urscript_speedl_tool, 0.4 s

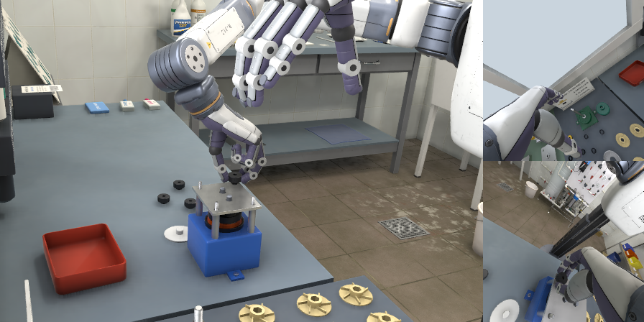R 9 366 824, 0 100 -1, 96 1 28, 16, tips 15 33 124, 24 64 125, 5 64 125, -10 40 60, -21 40 54. L 64 115 475, 0 100 0, 92 0 40, 96, tips 15 12 123, 21 -106 124, 4 -106 125, -13 -107 122, -28 -104 102. Base. Camera 505, 2 38 92, 100 -6 0

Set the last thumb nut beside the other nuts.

speedl(in_tool([-0.003, 0.001, 0.001, -0.02, -0.01, -2.08]), a=5) # right
rq_move(250) # right
set_thumb([-0.004, -0.009, 0.006]) # right
set_index([0.002, 0.007, 0.002]) # right
set_middle([0.002, 0.006, 0.003]) # right
set_ring([0.000, 0.003, -0.004]) # right
set_little([0.000, 0.001, -0.003]) # right
speedl(in_tool([0.000, 0.000, 0.000, 0.00, 0.00, 0.00]), a=5) # left
rq_move(0) # left
set_thumb([0.000, 0.000, 0.000]) # left
set_index([0.000, 0.000, 0.000]) # left
set_middle([0.000, 0.000, 0.000]) # left
set_ring([0.000, 0.000, 0.000]) # left
set_little([0.000, 0.000, 0.000]) # left
set_base([0.000, 0.000, 0.000])
